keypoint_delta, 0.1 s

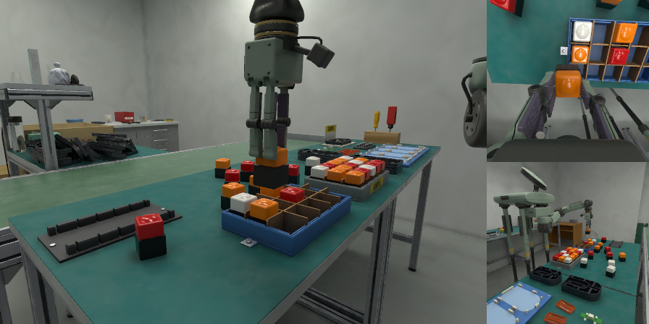R 46 63 431, -1 100 0, 62 0 79, 38. Base. Camera 241, 0 21 98, 100 0 0

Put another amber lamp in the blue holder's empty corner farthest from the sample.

R525531510525500532479499472 B500500500
